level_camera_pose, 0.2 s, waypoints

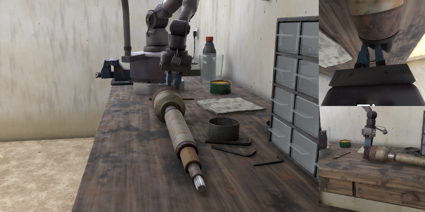R 39 191 1019, -14 99 7, -98 -13 -13, 17. Camera 1169, -1 25 97, 100 2 0
R510548505486599507402487487017

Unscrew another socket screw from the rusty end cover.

R510548505496600508401497488017
